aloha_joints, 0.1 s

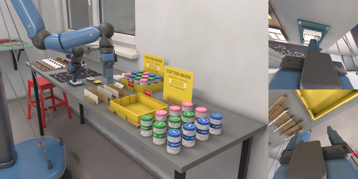R joints 26 16 89 0 -105 -26, 483 -416 162, 0 0 -100, 0 -100 0, 94. L joints -39 6 74 -13 -101 -32, 347 66 27, -14 40 -91, -94 -34 0, 1. Torso joints 736. Base. Camera 275 -1599 511, 26 91 -32, 96 -28 -1
[-0.673, 0.110, 1.285, -0.230, -1.769, -0.551, 0.01, 0.461, 0.275, 1.559, 0.000, -1.834, -0.461, 1.00, 0.736, 0.000, 0.000, 0.000]

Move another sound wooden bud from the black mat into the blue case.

[-0.673, 0.109, 1.285, -0.230, -1.769, -0.551, 0.13, 0.461, 0.275, 1.559, 0.000, -1.834, -0.461, 1.00, 0.736, 0.000, 0.000, 0.000]
